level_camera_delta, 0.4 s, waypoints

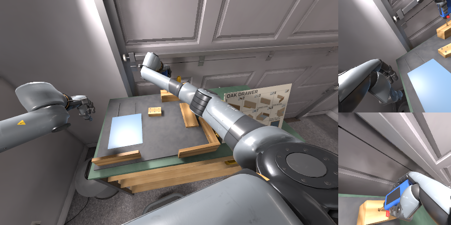R -36 432 694, 14 98 11, 39 -16 91, 36, tips 8 20 122, 25 68 125, 6 75 125, -14 65 120. L -364 396 337, 0 100 1, 32 1 -95, 30, tips 17 -24 123, 26 -70 125, 6 -70 124, -15 -70 121. Base. Camera 635, 0 75 66, 100 0 0

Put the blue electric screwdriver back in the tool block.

R500504501499501500486t511545482i498475490m500483494r500495498 L500500500500500500501t500500500i500500500m500500501r500500500 B500500499
